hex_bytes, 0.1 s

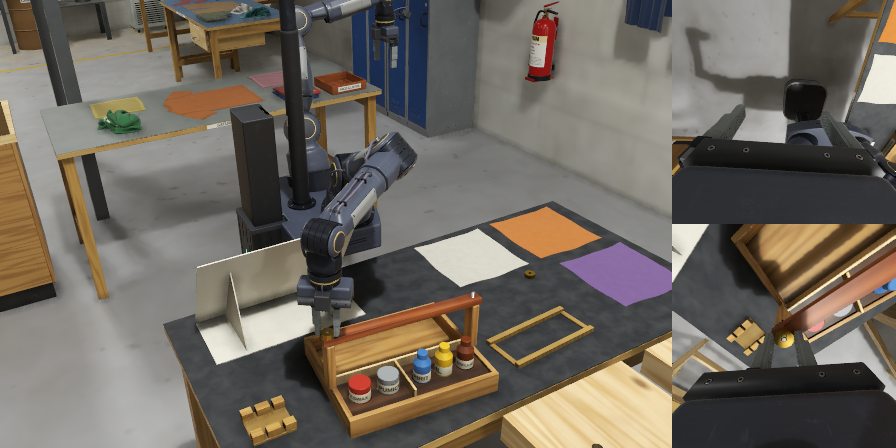R -55 853 1104, -1 100 -1, 99 1 -16, 29. L 145 577 2228, 0 100 0, 40 0 -92, 110. Base. Camera 1060, -2 48 88, 100 4 0

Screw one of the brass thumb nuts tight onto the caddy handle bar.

800800800800800800C28800800800800800800000800800800
